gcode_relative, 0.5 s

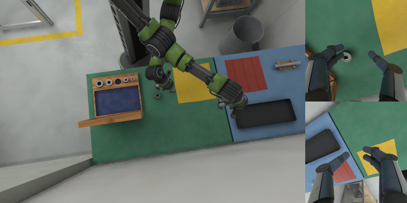R 789 51 243, 9 1 -100, -70 -71 -7, 32, tips 0 -25 146, 12 24 147, -12 24 147. L 500 -129 71, 0 2 -100, 82 57 2, 58, tips 0 38 146, 12 -37 147, -12 -37 147. Base. Camera 698 -356 1111, -16 11 -98, 55 83 0

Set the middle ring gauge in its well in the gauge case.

T1 G91 G1 X0.0 Y-0.8 Z0.0 A0.0 B0.0 C0.0 S32.2
T2 G91 G1 X-0.4 Y-26.4 Z-2.3 A-0.4 B0.3 C-5.2 S58.1
